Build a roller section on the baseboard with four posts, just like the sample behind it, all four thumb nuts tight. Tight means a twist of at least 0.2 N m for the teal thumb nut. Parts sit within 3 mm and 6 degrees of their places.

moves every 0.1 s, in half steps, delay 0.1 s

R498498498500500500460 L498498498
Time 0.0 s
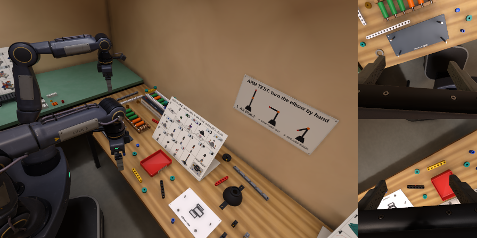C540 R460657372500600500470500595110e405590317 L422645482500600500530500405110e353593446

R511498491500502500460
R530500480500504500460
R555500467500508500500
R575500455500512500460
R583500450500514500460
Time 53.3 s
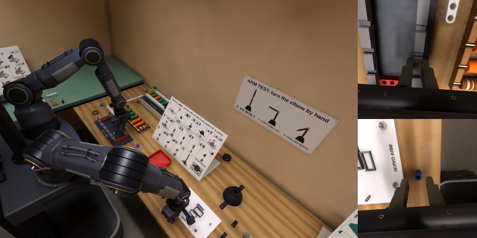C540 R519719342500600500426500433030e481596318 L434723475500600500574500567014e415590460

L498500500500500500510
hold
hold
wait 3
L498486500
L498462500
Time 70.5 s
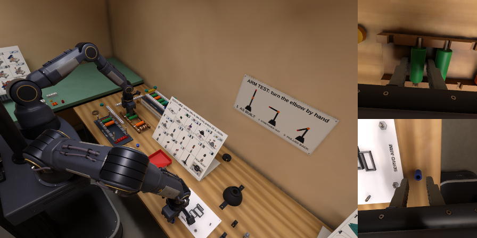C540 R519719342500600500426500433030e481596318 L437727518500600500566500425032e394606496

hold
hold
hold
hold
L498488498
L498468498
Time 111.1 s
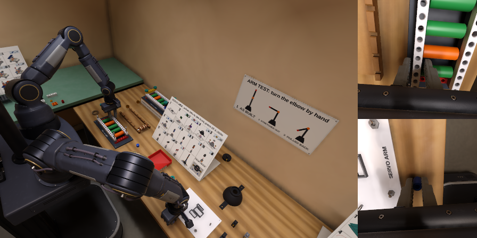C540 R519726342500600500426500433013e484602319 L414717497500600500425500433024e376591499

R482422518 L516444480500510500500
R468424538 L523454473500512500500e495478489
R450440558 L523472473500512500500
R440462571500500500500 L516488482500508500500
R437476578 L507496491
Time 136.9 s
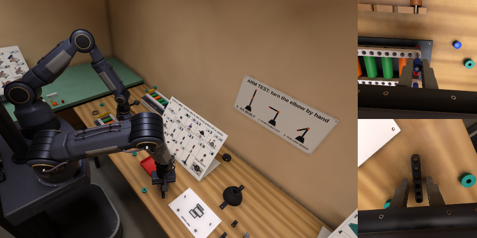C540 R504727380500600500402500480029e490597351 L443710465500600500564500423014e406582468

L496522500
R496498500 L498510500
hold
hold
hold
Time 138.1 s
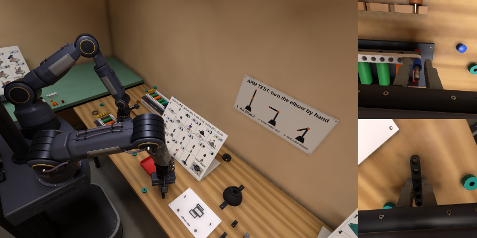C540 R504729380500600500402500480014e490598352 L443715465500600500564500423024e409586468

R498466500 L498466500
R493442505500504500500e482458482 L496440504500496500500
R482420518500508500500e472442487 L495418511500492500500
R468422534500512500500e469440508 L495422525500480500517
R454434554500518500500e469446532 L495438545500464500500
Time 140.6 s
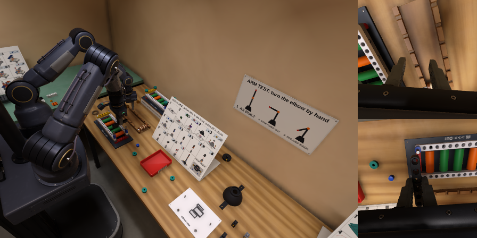C540 R436693459500600499433500574014e445574408 L439706508500600500595500532041e399585480

R498498498502500500500
hold
R500498498
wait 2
R502500498 L500498496
hold
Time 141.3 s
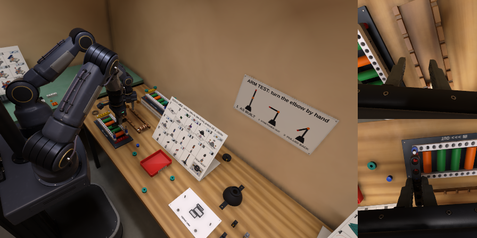C540 R436693459500600500433500574014e444574409 L439706507500600500595500532041e399585480

hold
hold
R497520494
R497540492
R497540494
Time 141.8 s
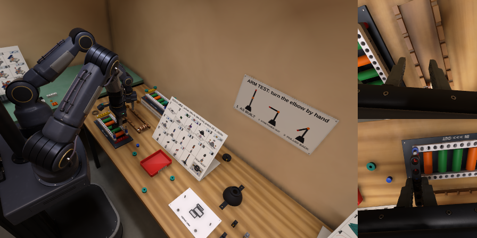C540 R436696459500600500433500574014e444575410 L439706507500600500595500532041e399585480

R498530496
R498524498 L500498498
R500520498
R500512498
hold
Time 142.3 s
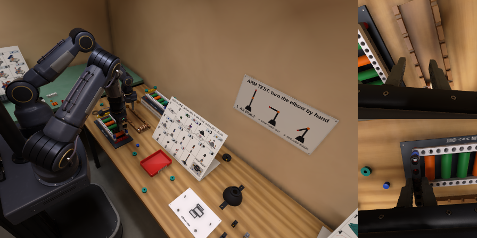C540 R436704459500600500433500574014e444580414 L439706507500600500595500532041e399585480

hold
hold
R500512498
R500526498
R500528498
R500520498
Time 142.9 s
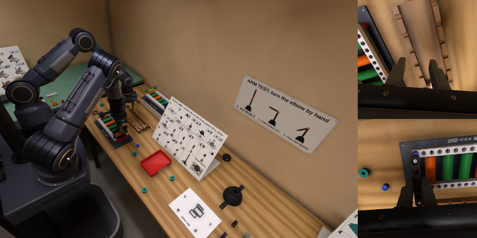C540 R436707459500600500433500574014e444583416 L439706507500600500595500532041e399585480

R500510498
hold
hold
R500500498500500500510
hold
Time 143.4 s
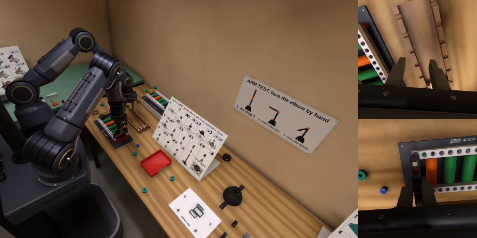C540 R436710459500600500433500574014e444585418 L439706507500600500595500532041e399585480

hold
hold
R498484498
R500462498
R511450489500492500517
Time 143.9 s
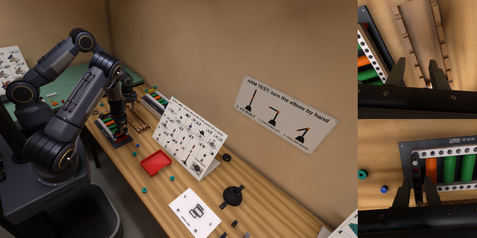C540 R436708459500600500433500574024e444584417 L439706507500600500595500532041e399585480

R529454474500480500500
R544472463500470500500
R549492458500464500500
R553504458500462500500
R553508456500462500500
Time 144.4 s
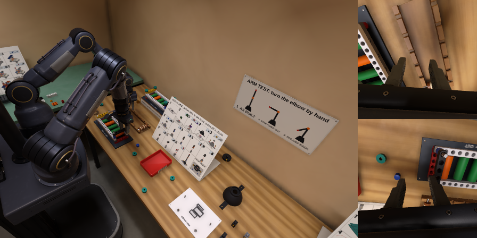C540 R446701451500600500417500556041e451577407 L439706507500600500595500532041e399585480

R553508456500462498500e550508462
R551506458500464498500
R551506458500464500500 L500486496
R553506456500462500500 L501466492500498500500
R551508456500464500500 L507454471500492500500
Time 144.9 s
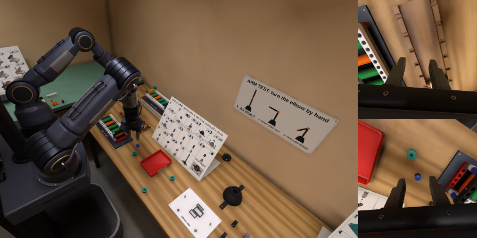C540 R460703440500600501403500523041e464579396 L439704507500600500595500532041e399585480

R551508456500464500500 L515454442500486500500
R553506456500462500500 L522466415500482500500
R553506456500462498500 L525484402500478500500
R553508458500462498500 L526496398500476500500
R552508460500462500500 L526500398500476500500
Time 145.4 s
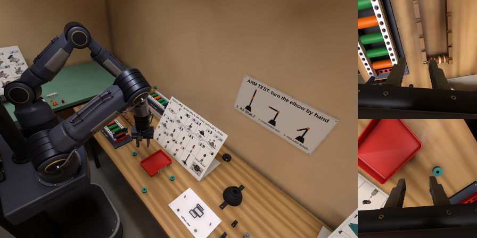C540 R475705428500600500401500488041e474582384 L445696487500600500588500547041e401576467

R553506458500462500500 L528498396500476500500
R551506458500464498500 L526498398500476500500
R551506458500464498500 L526500398500478500500e522500433
R551506458500462500500 L526500396500478500500
R552506460500464500500 L525504402500478500500
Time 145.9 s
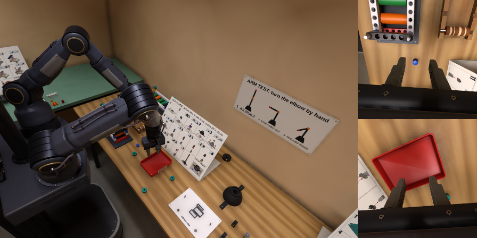C540 R490707416500600500411500454041e482586371 L453696459500600500576500565041e408574447

R551506458500462500500 L525516400500478500500
R551508458500462500500 L524536411498478500500
R550508460500464498500 L520558427498482500500
R550508460500464498500 L514574446500488498500
R552508460500462500500 L506584465500494498500
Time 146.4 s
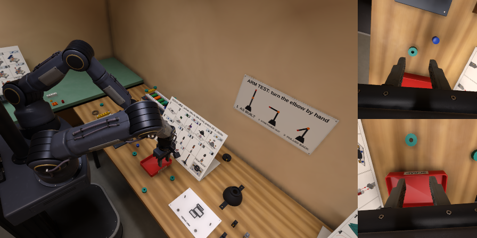C540 R505710405500600500433500426041e487591358 L460707436500600500562500579041e416581429

R548520460500464500500 L500572486
R544540465500466498500 L498556496500498500500
R529548474500476498500 L500530500
R514544486500488500500e515544492 L498510500
R504528496e510530497
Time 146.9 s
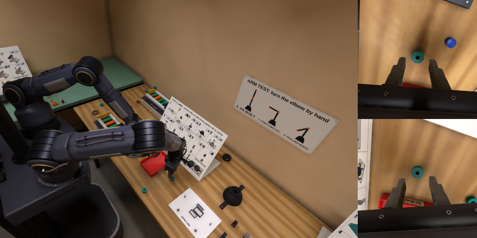C540 R517719396500600500457500410041e491601350 L460722433500600500560500580041e423594425

R500512500
hold
hold
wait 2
R496498500
R494496501 L496500502
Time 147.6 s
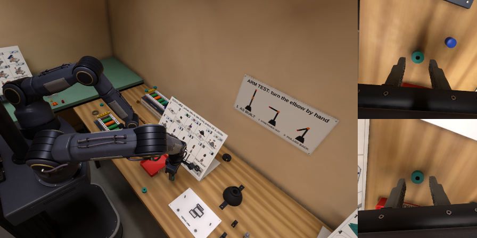C540 R517722396500600500457500410041e492605350 L460722433500600500560500580041e423594425

hold
hold
hold
R498516500 L496516500
R498534500 L496532500
R498536500 L498534502
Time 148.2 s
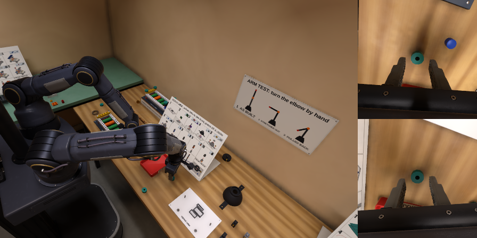C540 R517723396500600500457500410041e493605350 L460723433500600500560500580041e424595426

R498526500 L498526500
R496512500 L498514498
R498502500
L498498500
hold
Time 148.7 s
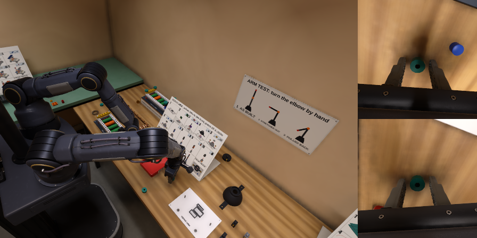C540 R517729396500600500457500410041e494610352 L460729433500600500560500580041e426600426

R498498500500500498460 L498498500500500498460
hold
hold
hold
hold
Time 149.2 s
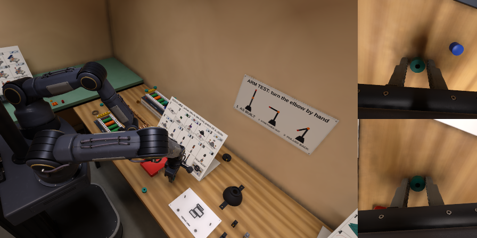C540 R517729396500600500457500410024e494610352 L460729433500600500560500580026e426600426

hold
R498494500 L498494500
R496474500 L498474500
R494450501500498500500 L498448502
R483428508500488500500 L496420502e473438507
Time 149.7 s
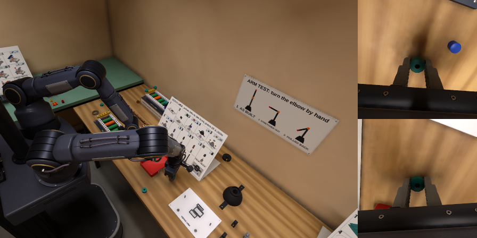C540 R517726396500600500457500410023e493608351 L460726433500600500560500580024e425598426

R468416520500476500500 L493402507500496500500e463426508
R449428530500462500500 L482398520500486502500e457422507
R436446540500452502500 L470404536500478502500e453426512
R432468542500448502500 L461432549498470500500e460444519
R429478545500444500500 L456454557500464500500e467460524
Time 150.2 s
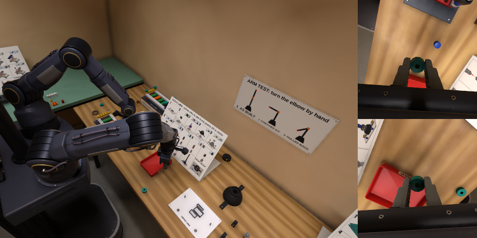C540 R505708403500600500488500401023e489594350 L456701439500600500550500587024e415578428

R428484543500446500500 L453478562500462500500e479476527
R430486542500448500500 L453492560500462500500e485486528
R430486542500446500500 L453498560500462502500
R430486542500446500500 L453500562500464502500
R429484545500446500500 L453502562500462500500
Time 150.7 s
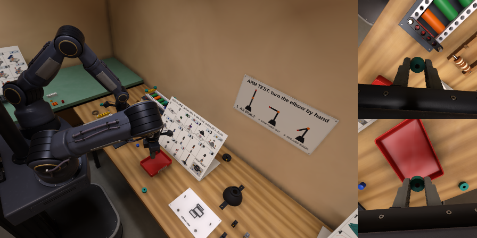C540 R486704415500600500540500408023e487591358 L443697455500600500515500599024e408571435

R428484543500446500500e498504536 L453502562502462500500
R430486540500446500500e498508536 L453502560502464500500
R428486543500446500500e497508543 L453502560500462500500
R429486545500446500500 L453502560500462500500
R431484544500446500500 L453502560500464500500
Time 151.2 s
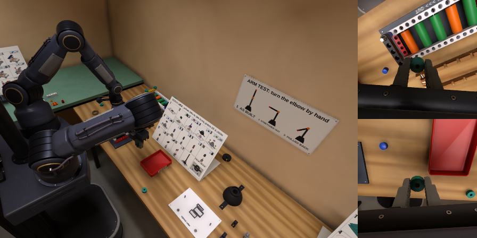C540 R467701427500600500580500440023e486591369 L431697472500600500479500598024e405569445

R430484542500446500500 L453502560500462500500
R430486540500448502500 L455502560500462500500
R430486540500446502500 L453502560502464500500
R430486542500446500500 L455500560502464500500
R430486542500446500500 L455500560500462500500
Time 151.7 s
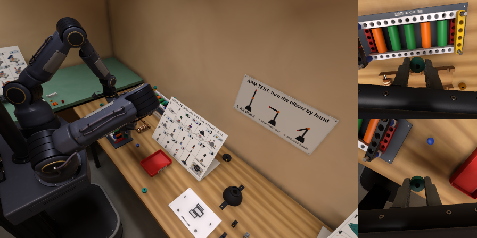C540 R448697438500600500599500488023e482593382 L418698489500600500446500584024e401570456

R430484542502446500500 L453502560500462500500
R434484540502450500500e480516549 L454502556500464500500
R441488533500454500500e481518545 L460502551500468500500
R455492525500466500500e482514536 L470500540500474500500
R470492518500478500500 L479500525500484500500
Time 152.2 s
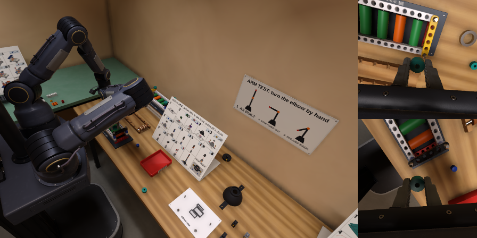C540 R431693449500600500594500535023e476596397 L406699504500600500422501562024e398572466

R485496508500488500500 L489498511502492500500
hold
hold
R500498498
hold
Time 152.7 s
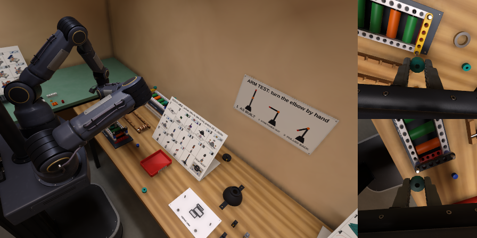C540 R428693451500600500591500542023e474597400 L404699506500600500418500558024e397572468

hold
L500500498
R502500496 L502500496
hold
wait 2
R496518502 L500518502
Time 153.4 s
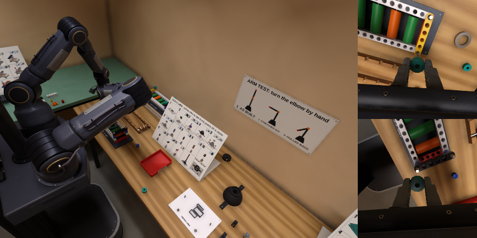C540 R428693451500600500591500542023e474597400 L405699506500600500418500558024e397572467

R496538504 L500536504500500502500
R498540502 L500538502
R498528500 L500530500500500500500
R498524498 L500524498
R500522498 L500522498
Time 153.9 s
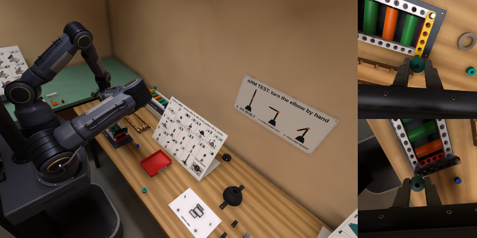C540 R428701452500600500591500542023e474601403 L405707507499600500418499558024e400578472

R500522498 L500520498
R500518498 L498518498
R500510498
R498504498 L500506498
hold
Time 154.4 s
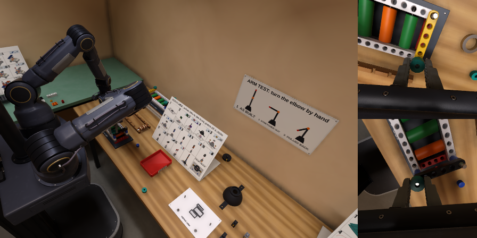C540 R428706452500600500591500542023e474604405 L405711507500600500418500558024e401582474

hold
R498504498500544500500e500504502 L500506498500546500500e482500520
R498504498500588500500 L500506498500592500500
R498504498500604500500 L500506498500608500500
R498504498500606500500 L500504498500610500500
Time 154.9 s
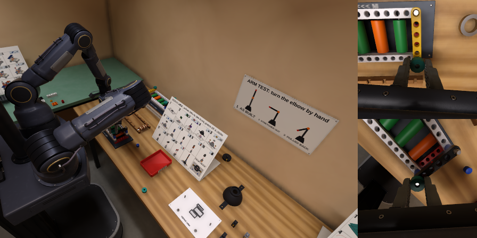C540 R428706452500600500600500501023e473604405 L405711507499600500451499587024e398581477

R498504498500606500500e491488505 L500504498500610500500
R498504498500606500500 L500504498500610498500
R498504498500606500500 L500504498500610498500
R498504498500608500500 L500504498500612500500
R498504498500606500500e487486508 L500504498500610500500
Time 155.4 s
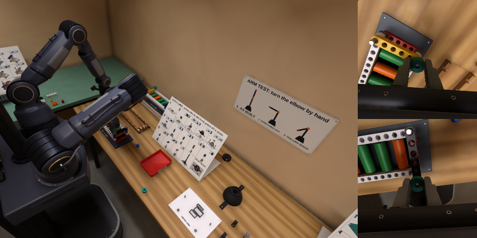C540 R428706452500600500555500416023e469599407 L405711507500600501549499587024e389579484

R498504498500608500500 L500504498500612500500
R498504498500608500500 L500504498500612500500
R498504498500606500500 L500504498500610498500e461510531
R498504500500608500500 L500504498500612500500
R498504500500606500500 L500504498500610500500
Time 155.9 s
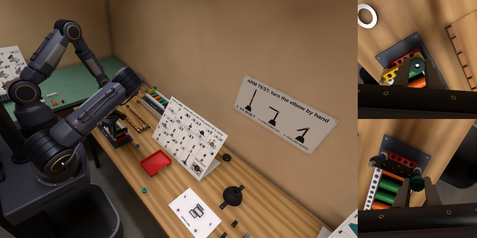C540 R428706452500600500460500409023e464593408 L405711507501600500600499502024e381580490

R500504498502606500500e479484509 L500504498500612500500
R500502498502608500500 L500504498500612500500
R500502498500606500500 L500504498500610500500
R500502498500608500500 L498504498500612500500
R500502498500606500500 L498504498500610500500
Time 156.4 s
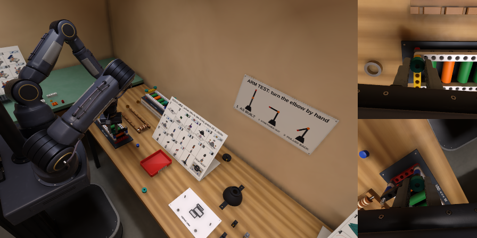C540 R428706452500600500401500485023e457587411 L405712507500600500552500414024e372583496

R500502498500606500500 L498502498500610500500
R500502498502606500500 L498502498500610500500e465524524
R500502498502608500500 L498502498500612500500
R500502498500608500500 L498502498500612500500
R498502498500606500500e467488510 L498502498500608500500
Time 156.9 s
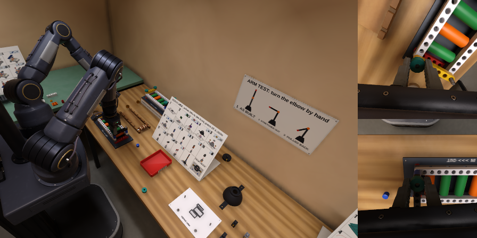C540 R428706452500600500434500575023e447581413 L405712507500600499453499412024e363587502

R498502498502608500500 L498502498500610500500
R498502498500608500500 L498502498500612500500
R498502498500608500500 L498502498500612500500
R498502498502608500500 L498502498500612500500
R498502498502606500500 L498502498500610500500
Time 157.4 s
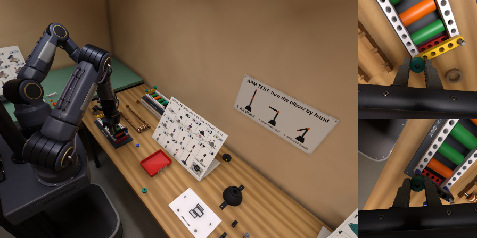C540 R428706452500600500527500596023e436578416 L405712507499600500400499495024e357592505

R498502498500606500500 L498502498500612500500e477524513
R498502498500606500500 L498502498500612500500
R498502498500606500500 L498502498500610500500
R498502496500608500500e433502514 L498502498500612500500
R498502498500602500500e417506516 L498502498500606500500
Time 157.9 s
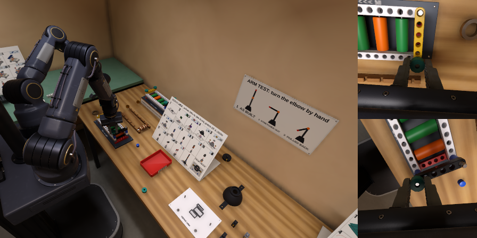C540 R428706452500600500596500529023e424576418 L405712507499600500445499584024e351596508

R498502498500562500500 L498500498500562500500
L498500498500524500500
hold
hold
R498502498500500500511 L498500498500500500510
hold
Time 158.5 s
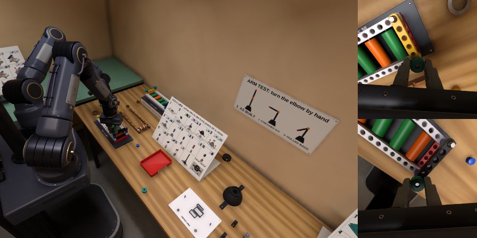C540 R428706452500600500600500492023e414577420 L405712507500600501481499598024e349598509

hold
hold
hold
hold
hold
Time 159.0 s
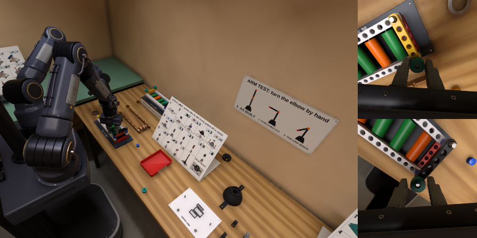C540 R428706452500600500600500492034e413577420 L405712507500600501481499598033e349598509

L502500498
R500498498500494500500 L502498498500494500500
R500498498500458500500e498500500 L500498498500456500500
R500498498500420500500 L500498498500414500500
R500500496500402500500 L500498498500396500500e513488494
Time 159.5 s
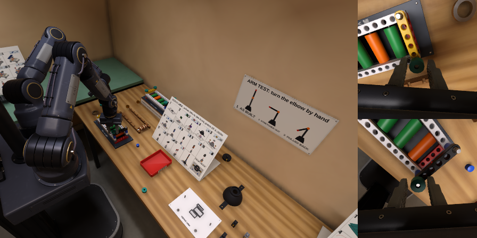C540 R428706452500600499599500514034e413577420 L405712507500600500459500591034e350598508

R502498498502398500500 L500498498500392500500
R500498498502398500500 L500498498500390500500
R500498498500400500500 L500498498500390500500e515488494
R500500498500402500500 L500498496500394502500
R500500498500402500500 L500498498500394502500
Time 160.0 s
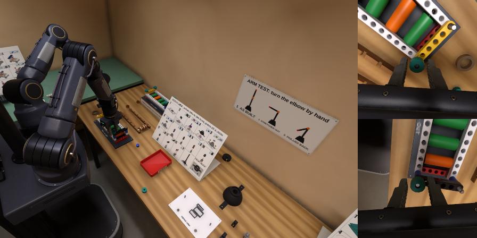C540 R428706452500600500546500589034e423576418 L405712507500600499401500513034e354594507

R500500496500400500500 L502498498500392500500
R500498496500402500500 L500498498500394500500e517488490
R500498498500398500500 L498498498500392500500
R502498498500400500500 L500498496500394500500
R502498498500402500500 L500498496500394502500
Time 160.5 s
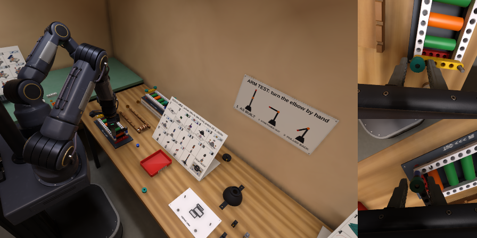C540 R428706452500600500453500588034e433577416 L405712507500600499438500422034e359589503

R500500498500402500500e547514492 L500498498500394502500
R500500498500400500500 L500498498500394500500
R500500498500400500500 L500498498500392500500e525490487
R498498498500400500500 L500498498500394500500
R498498498500400500500 L500498498500394500500
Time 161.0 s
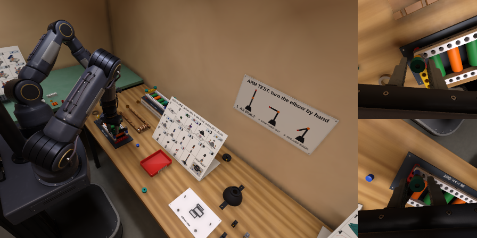C540 R428706452500600500401500513034e445581414 L405712507501600499534499406034e367585499

R500498496500400500500 L500498496500394500500
R502500496500400500500 L500498496500392500500
R500500498500402500500 L500498498500394500500
R500500498500400500500 L500498498500392500500
R500498498502398500500 L500498498500392500500
